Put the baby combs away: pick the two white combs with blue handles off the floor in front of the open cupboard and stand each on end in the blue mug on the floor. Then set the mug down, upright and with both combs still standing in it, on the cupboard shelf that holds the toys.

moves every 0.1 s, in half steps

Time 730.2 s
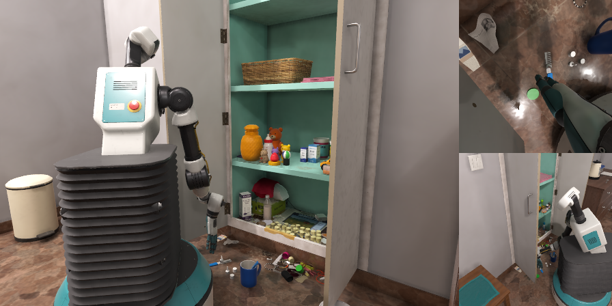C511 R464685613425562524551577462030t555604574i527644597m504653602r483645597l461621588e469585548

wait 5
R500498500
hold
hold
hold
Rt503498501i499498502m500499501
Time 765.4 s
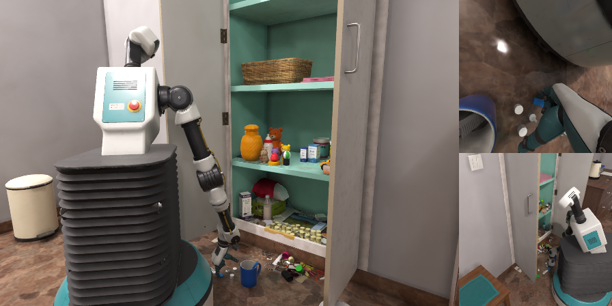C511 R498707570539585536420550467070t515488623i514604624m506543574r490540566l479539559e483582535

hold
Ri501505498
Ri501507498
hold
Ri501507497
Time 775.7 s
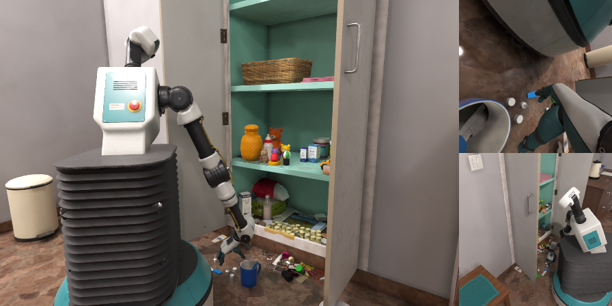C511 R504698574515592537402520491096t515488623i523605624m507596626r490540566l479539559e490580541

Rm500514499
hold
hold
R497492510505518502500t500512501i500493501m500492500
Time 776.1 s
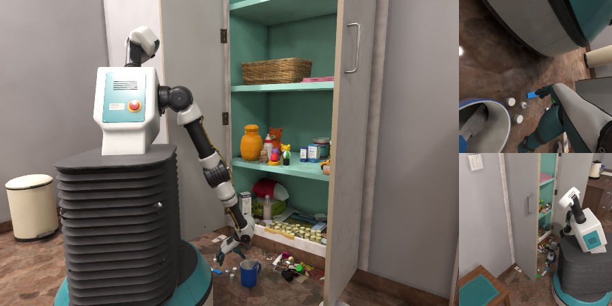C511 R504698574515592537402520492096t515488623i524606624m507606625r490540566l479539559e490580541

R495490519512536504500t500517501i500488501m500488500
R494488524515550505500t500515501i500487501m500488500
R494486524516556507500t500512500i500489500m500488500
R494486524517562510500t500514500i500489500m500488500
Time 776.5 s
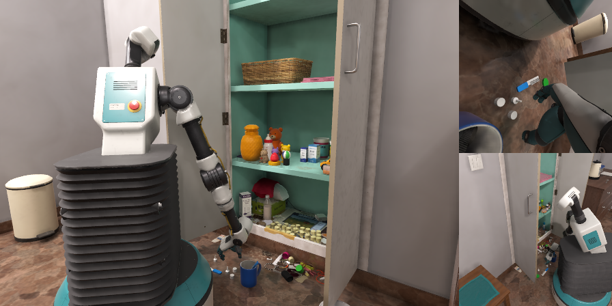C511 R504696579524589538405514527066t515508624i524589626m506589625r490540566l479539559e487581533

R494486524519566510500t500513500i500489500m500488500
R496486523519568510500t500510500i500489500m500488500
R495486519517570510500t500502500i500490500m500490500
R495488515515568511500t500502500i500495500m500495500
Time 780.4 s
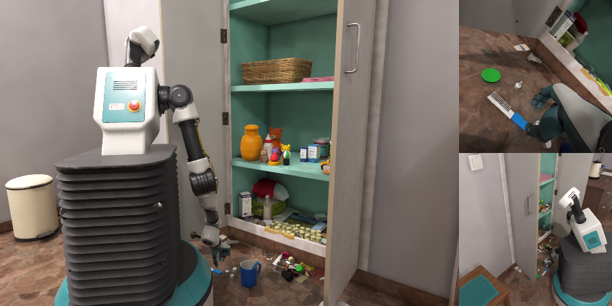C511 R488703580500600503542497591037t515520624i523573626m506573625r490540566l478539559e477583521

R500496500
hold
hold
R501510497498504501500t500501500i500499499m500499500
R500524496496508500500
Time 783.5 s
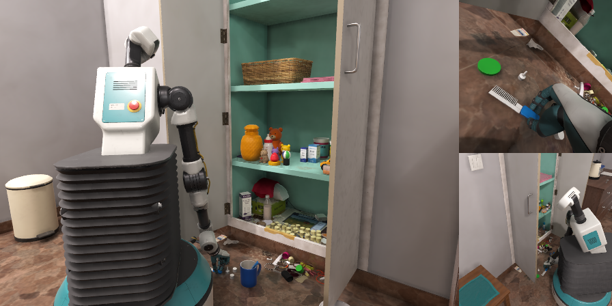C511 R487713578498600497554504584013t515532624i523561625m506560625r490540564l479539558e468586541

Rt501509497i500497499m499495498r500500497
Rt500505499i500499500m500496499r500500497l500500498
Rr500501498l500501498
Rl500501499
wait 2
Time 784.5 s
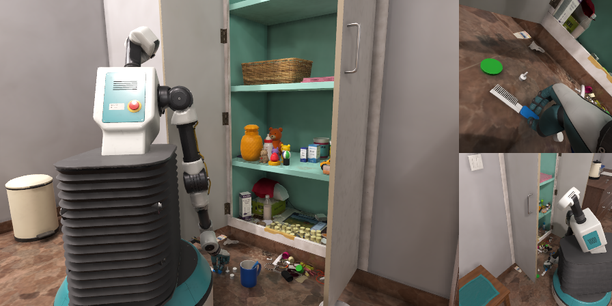C511 R487713579498600498549503587010t515535624i523561625m506558625r490541560l479540555e469586538

R502482499505492502500t500506499i500498500r500500501
R503480501505492502500t500505499i500498500m500497499
R504476500507492502500t501506498i500497499m500496499r500501500
R505472502507492502500t501508498i500496499m500495499r500501499
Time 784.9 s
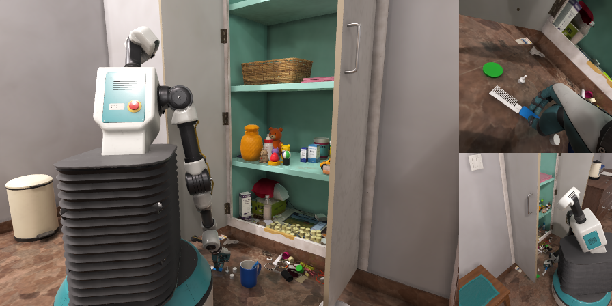C511 R488709579497600501544500590008t515535624i524559625m506557625r490541561l479540555e472585531

R504466500510492503500t501509497m500495498r499501498l500500499
R501462502510492505500t501511497m500494498
R500472500508494503500t501513496i499496499r500501498l500501498
R500484500i499495498m499493497
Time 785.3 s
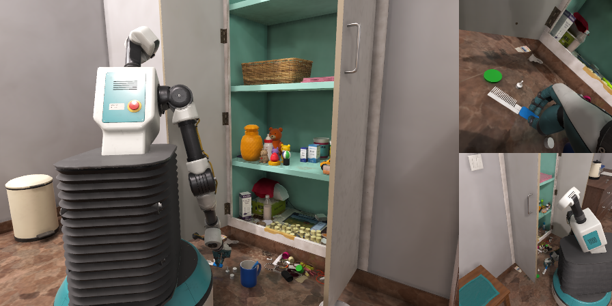C511 R488704579495600506540496591007t515536624i524558625m507557625r490542559l478541553e476583522

Rt502515495i499494498m499492497r500501498
Rt502516494i499494498m499491496l500501499
hold
hold
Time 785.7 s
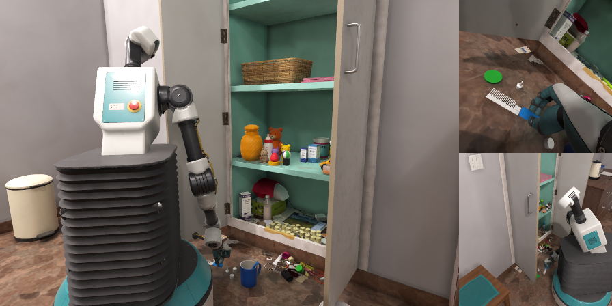C511 R488704579495600507540496591006t514535624i523557624m506556625r490543557l478542552e477583522

R507486508501506491500
R513474512499512481500
R514464509492516475500r500500499l500500499
R511462500484518476500
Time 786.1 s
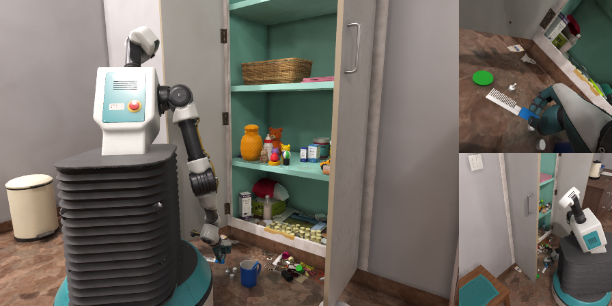C511 R491699581507600504547493588006t514535624i523557624m506556625r490543557l478542551e478582519

R508456493475518475500
R505450485465518477500
R512442480462518474500
R523434482461518472500
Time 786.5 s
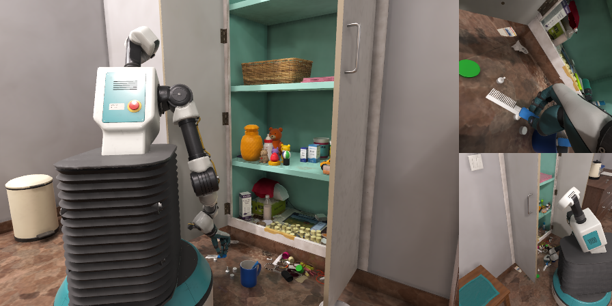C511 R493689577523595480558504582006t514535624i523557624m506556625r490543556l478542551e480580514

R535426484463520467500
R542424486467520466500
R545424482468518463500
R547428477466516464500
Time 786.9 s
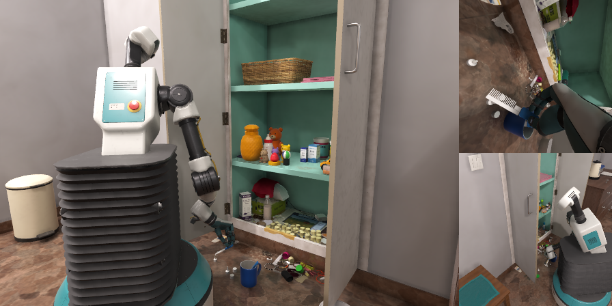C511 R502675573539580455569507572006t514535624i523557624m506556625r490543556l478542551e481580515

R545430473465516465500
R546434469465514465500
R547442466464514463500
R548452464464512463500
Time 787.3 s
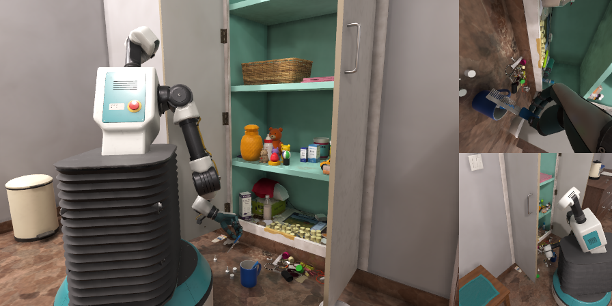C511 R512662565550556434577506564006t514535624i523557624m506556625r490543556l478542551e481581518

R549470461466510462500
R550490459468506463500
R546506458470504469500
R538514461475500475500
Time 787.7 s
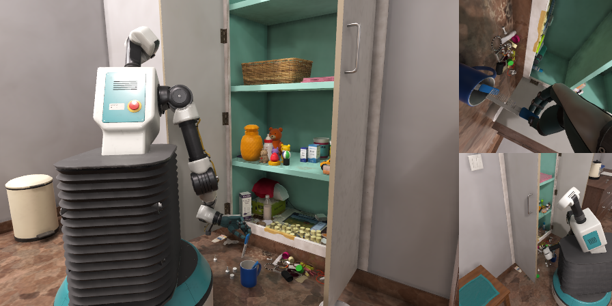C511 R522660557557528423580501559006t514535624i523557624m506556625r490543556l478542551e479583524

R524510473483498485500
R511504485491498493500
hold
hold
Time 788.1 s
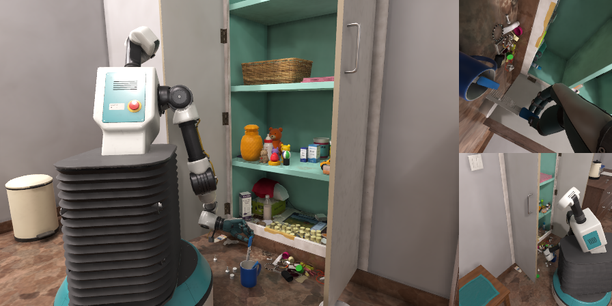C511 R524661554559520422580501560006t514535624i523557624m506556625r490543556l478542551e477584528

hold
R496518501512500502500
R494538502521502505500
R494552500526502505500
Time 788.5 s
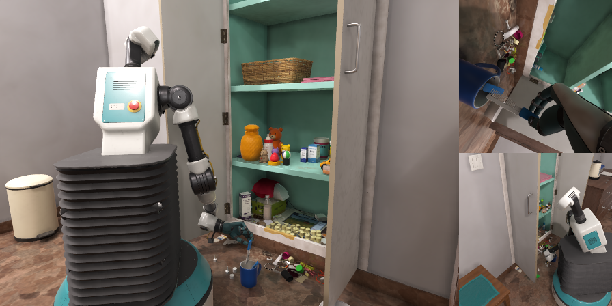C511 R524666555558528423580497560006t514535624i523557624m506556625r490543556l478542551e476584530

R494556496524502506500
R494556491522500506500
R496552489521500509500
R497544488518498508500
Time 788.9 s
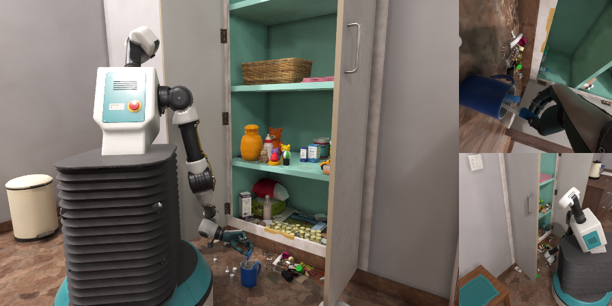C511 R523678553556542428581492558006t514535624i523557624m506556625r490543556l478542551e474585536

R498536490516498507500
R499530492513498506500
R500524494511500506500
R499518492509500505500
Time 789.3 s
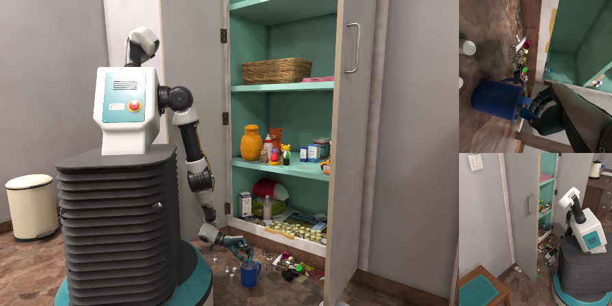C511 R522685552555550433581491558006t514535624i523557624m506556625r490543556l478542551e473585541

R498514494507500506500
hold
R499500498
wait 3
R500496500t502514495i499497499m499493497
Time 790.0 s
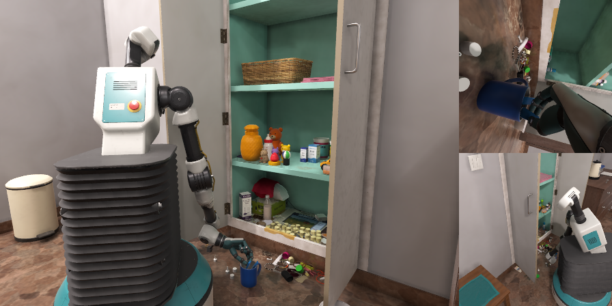C511 R522687551554552434581491558006t514535624i523556624m506556625r490543556l478542551e472585542

Rt502505498i500503500m500501499r500500503l500500502
Rt501494500i500509501m500509500r500499504l501497505
Rt501490500i500511501m500511500r500498505l501497507
Rt500489501m500510501r500499504
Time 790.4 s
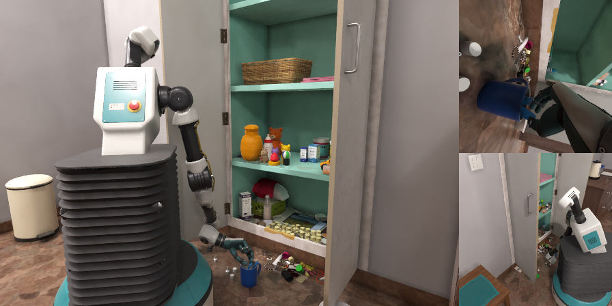C511 R522687551554552434581491558018t515531624i523565625m506564625r490541560l478539556e472585542

Rm500505500l501500504
Rt500498500m500501500r500500502
Rr500500502
R499490503500494500500r500500502
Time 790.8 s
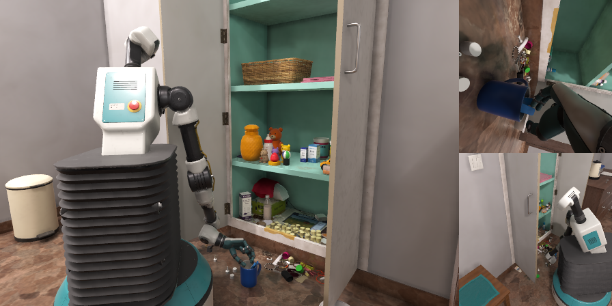C511 R522687551554552434581491558028t515525624i523569625m506568625r490541564l479539560e472585542

R496480506501486502500
R493470505502478506500r500499501
R489460504506474509500r500499501
R487460505506472510500
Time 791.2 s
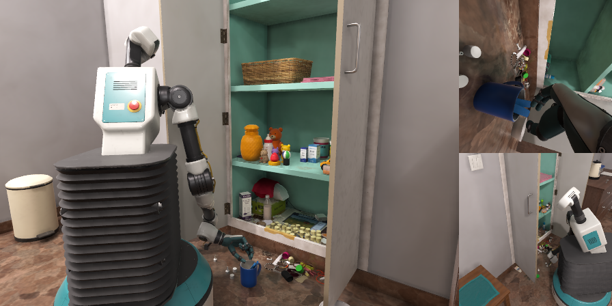C511 R521682553560555442573493568028t515525624i523569625m506568625r490540565l479539560e475584525

R488468507508470514500
R488478509507468519500
R488486509509468522500
R491490510510468524500
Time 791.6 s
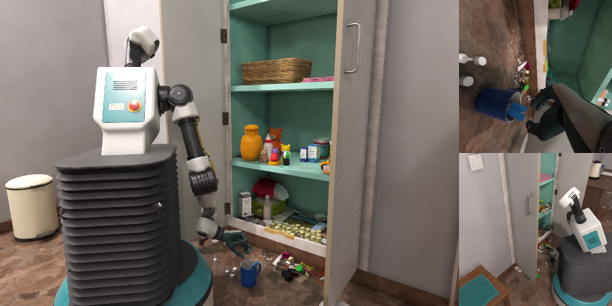C511 R519679555563563455560497580028t515525624i523569625m506568625r490540566l479539560e479579509

R494492511510468524500
R493494509510470524500
R490494508510472524500
R491492504507478519500
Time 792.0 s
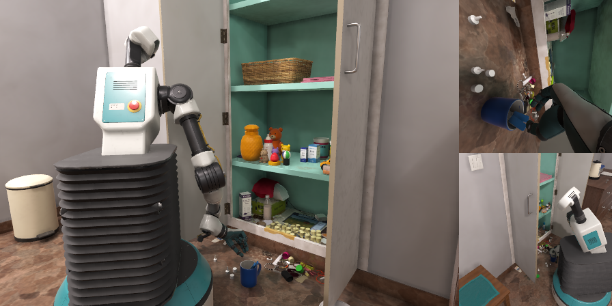C511 R518678558559576473542500591028t515525624i523569625m506568625r490540566l479539560e487572501

hold
hold
R500498500
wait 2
Rt500496501i500505501m500502501r500500501
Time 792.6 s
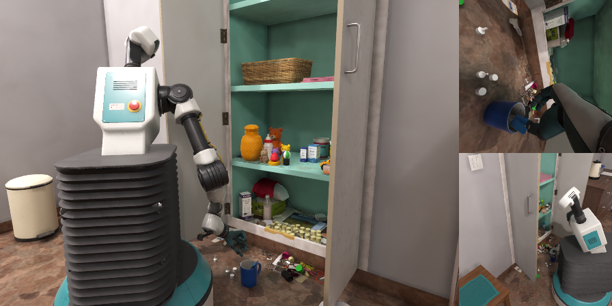C511 R516678558556580479535500594028t515525624i523569625m506568625r490540566l479539560e489570500

Rt500485502i500516502m500512502r500499514l500499504
Rt500472501i499529501m499525502r498511539l501500525
Rt500470499i498529498m498532500r497541552l497523545
Rt500477497m498525498r496566538l491558539
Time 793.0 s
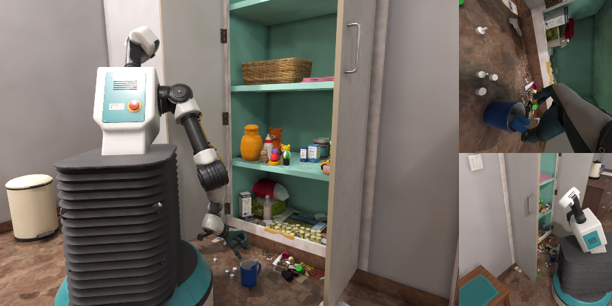C511 R516678558556580479535500594081t515499626i522598627m505593627r488552607l479540588e489571500

Ri499508497r500549515l493558517
Rr501527500l495540495
Rr501510498l501513495
Rl500507496
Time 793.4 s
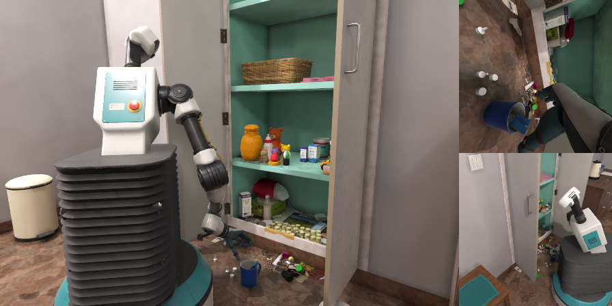C511 R516678558556580479535500594096t515488623i521601626m504606625r488604622l472599605e489571500

Rl500505497
hold
Rl500501500
hold
Rl501500500
Rl500501500
hold
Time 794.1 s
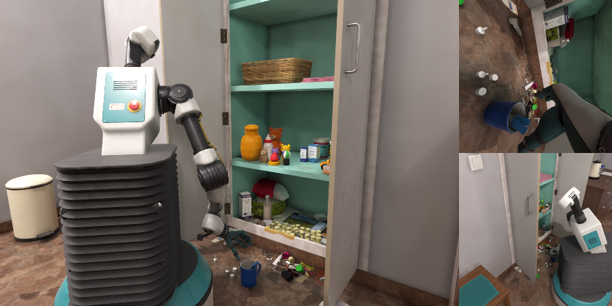C511 R516678558556580479535500594096t515488623i521601626m504606625r488607621l472604602e489571500

hold
hold
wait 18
R506516498503496501500
R513534495503492503500
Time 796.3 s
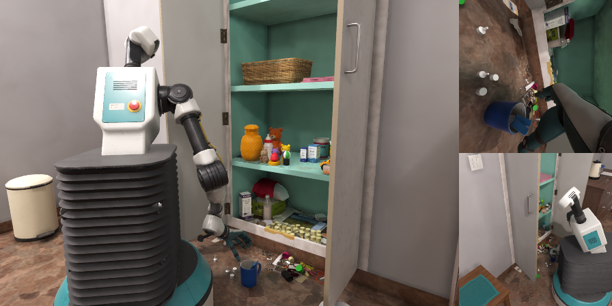C511 R517680558556580480534499594096t515488623i521601626m504606625r488607621l472603603e488571500

R516544492501490504500
R516544492501490504500
R515544490501490502500
R515542490501490502500
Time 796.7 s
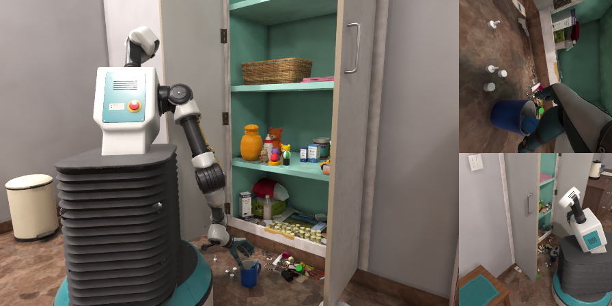C511 R520689557556582484528499596096t515488623i521601626m504606625r488607621l472603603e486575505

R512538493501490502500
R510534494501490502500
R509528496500490500500
R506520498500492500500
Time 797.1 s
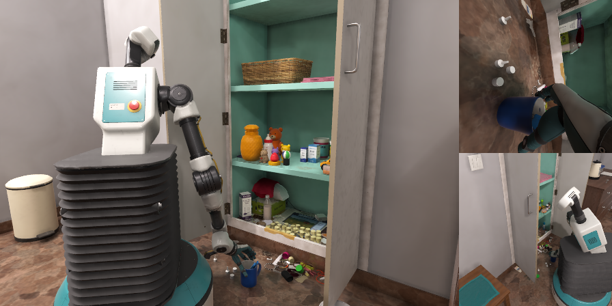C511 R523697556556582489520500598096t515488623i521601626m504606625r488607621l472603603e482579512

R502512499500494500500
hold
hold
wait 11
Rt500505501i500501500m500498500r500497500l500498501
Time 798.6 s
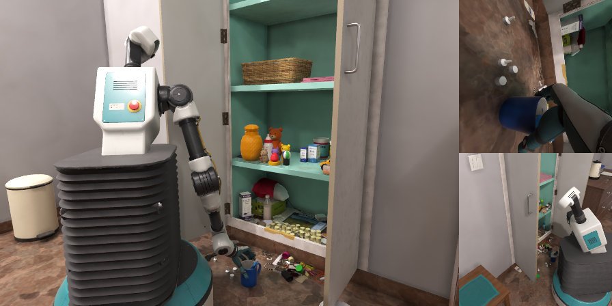C511 R523698555556582490519500598096t515488623i521601626m504606625r488607621l472603603e481580515

Rt500510502i500498500m500495500r500494500l500496502
Rt500509501m500495500r500494500l500495502
Rt500506500i500496499m500495500r500494500l500495502
Rt500504500i500496500m500495500r500494500l500495502
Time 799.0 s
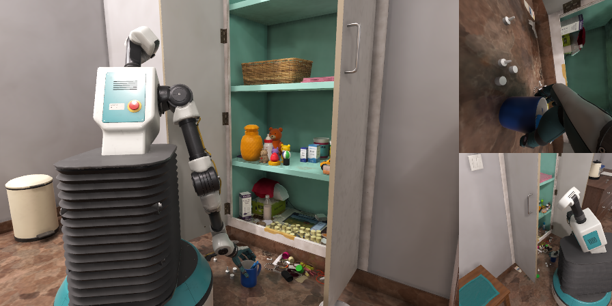C511 R523698555556582490519500598086t515498624i521598626m504600625r488600621l473594607e481580515

Rt500505500i500496500m500495500r500494500l500494502
Rt500506500i500495500m500495500r500494500l499495501
Rt500505500m500495500r500494500l499497500
Rt500502500i500496500m500495500r500494500l499500499
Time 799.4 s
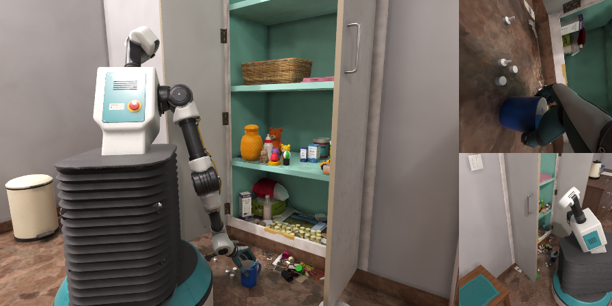C511 R523698555556582490519500598075t515503624i521593625m504594625r488592621l473583611e481580515

Rt499500500i500501500m500495500r500494500l499503498
Rt500502500i500499500m499500500r500497500
Rt500514500i500493500m500498500l499507498
Rt501526499i500487501m500495500r500497500
Rt502532497i499484501m500492500r500496500
Rr500495500
Ri499483499m500491499l500502499
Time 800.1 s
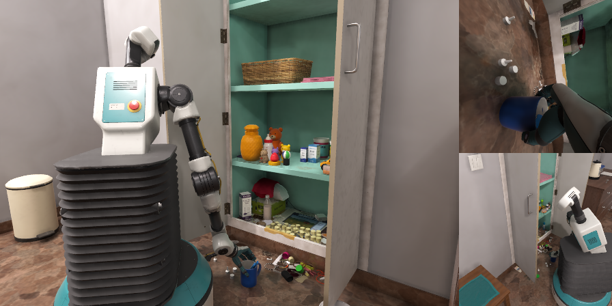C511 R523698555556582489519500598071t515505625i521591625m504591625r487587621l473585610e481580515

hold
Rt501531496
Ri500483500l499503499
hold
R500492500500498500500
R502478499500492500500
R506460500499484498500
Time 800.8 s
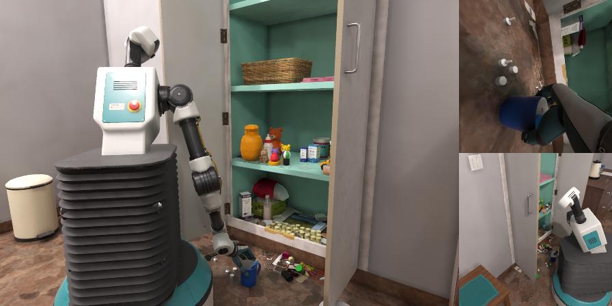C511 R523697555556582490517501599071t516505625i521592625m504591625r487587621l473584611e482579513

R513444501501476497500
R519434503504470499500
R523430504506464500500
R522428506504462500500
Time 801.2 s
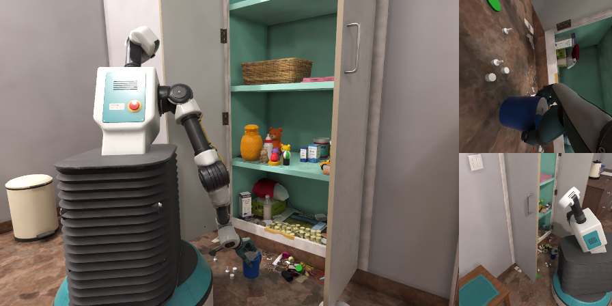C511 R526686556557582502497499600071t516505625i521592625m504591625r487587621l473584611e490571502

R520428507504460500500
R517428510504460500500t499530496
R517426510502460499500
R521422511501462497500
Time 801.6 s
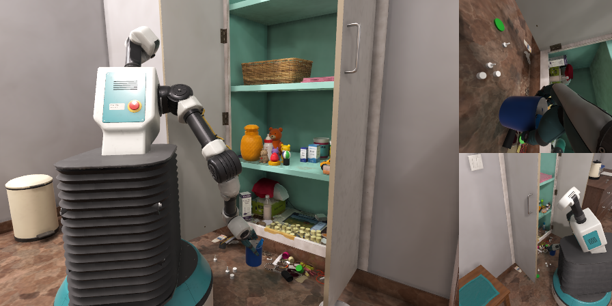C511 R530673559554582519471497596071t516505625i521592625m504591625r487587621l473584611e501559494

R530420510500462496500
R533418508499462496500
R538416509498462494500
R540416510500462494500
